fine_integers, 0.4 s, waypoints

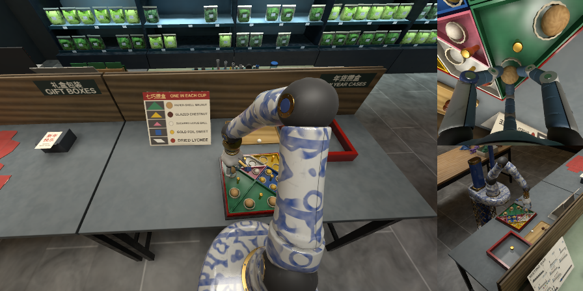R 469 63 58, 4 -6 -100, -12 99 -7, 27, tips 0 -21 146, 18 11 146, -20 11 146. Base. Camera 18 147 751, 65 -3 -76, -5 -100 0
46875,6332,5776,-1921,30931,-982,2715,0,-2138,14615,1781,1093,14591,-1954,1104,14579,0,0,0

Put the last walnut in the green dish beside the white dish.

46918,6339,4892,-1926,30931,-983,1307,0,-1188,14218,699,390,14079,-890,502,14074,3,3,1
